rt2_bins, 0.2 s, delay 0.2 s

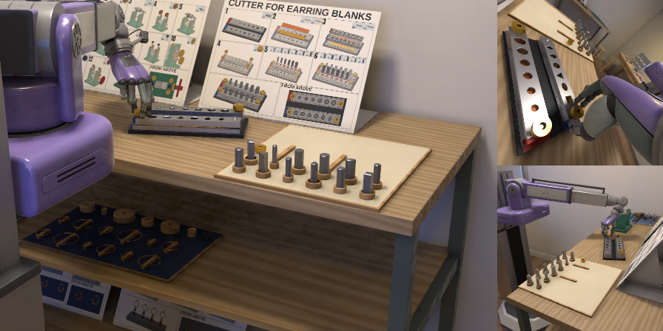R 625 180 53, -2 -3 -100, -47 -88 3, 34, tips 15 23 122, 24 72 123, 7 72 123, -9 31 78, -18 32 70. Base. Camera -864 -854 626, 83 42 -37, 45 -89 1

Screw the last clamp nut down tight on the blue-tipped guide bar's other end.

0 129 128 138 128 128 130 150 128 128 128 128 128 128 128 128 128 128 128 128 128 128 128 128 128 128
